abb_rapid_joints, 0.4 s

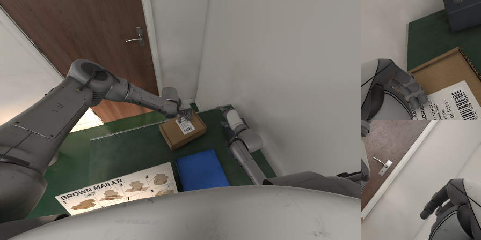R joints -16 20 -13 108 4 -9 12, 535 -301 170, 66 13 -74, 73 14 67, 46, tips 12 8 134, 16 93 136, 7 47 80, -11 43 71. L joints 78 12 -118 76 70 -21 40, 581 -102 102, -19 14 -97, -48 85 21, 38, tips 14 -24 134, 25 -78 136, 8 -78 135, -11 -78 131. Torso joints 927. Base. Head -9 57. Camera 121 -12 832, 53 -8 -84, -15 -99 0
T_ROB_R: MoveAbsJ [-16.1,19.8,-12.8,108.1,4.1,-9.2,11.8], vmax, fine, tool0;
T_ROB_R: g_MoveTo 45.9;
T_ROB_R: Set_thumb [11.6,8.1,134.3];
T_ROB_R: Set_index [16.3,93.4,135.9];
T_ROB_R: Set_middle [7.0,47.1,80.1];
T_ROB_R: Set_ring [-10.8,43.3,71.4];
T_ROB_L: MoveAbsJ [78.3,12.2,-117.6,75.7,70.3,-20.5,39.6], vmax, fine, tool0;
T_ROB_L: g_MoveTo 38.1;
T_ROB_L: Set_thumb [14.2,-23.8,134.1];
T_ROB_L: Set_index [24.7,-78.1,135.5];
T_ROB_L: Set_middle [8.0,-78.1,135.2];
T_ROB_L: Set_ring [-11.2,-77.8,131.3];
Set_torso [927.1];
Set_base [0.0,0.0,0.0];
Set_head [-8.6,57.4];

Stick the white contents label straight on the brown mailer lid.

T_ROB_R: MoveAbsJ [-16.1,19.8,-12.8,108.0,4.2,-9.2,11.8], vmax, fine, tool0;
T_ROB_R: g_MoveTo 45.7;
T_ROB_R: Set_thumb [11.8,8.8,134.3];
T_ROB_R: Set_index [16.4,93.6,135.9];
T_ROB_R: Set_middle [6.7,47.1,79.5];
T_ROB_R: Set_ring [-10.8,43.5,71.1];
T_ROB_L: MoveAbsJ [73.9,19.7,-114.5,84.1,57.4,-24.6,45.5], vmax, fine, tool0;
T_ROB_L: g_MoveTo 43.9;
T_ROB_L: Set_thumb [14.6,-24.2,134.4];
T_ROB_L: Set_index [25.0,-78.6,135.7];
T_ROB_L: Set_middle [5.2,-88.5,139.2];
T_ROB_L: Set_ring [-11.3,-78.7,131.2];
Set_base [0.1,0.1,0.0];
Set_head [-8.7,57.3];
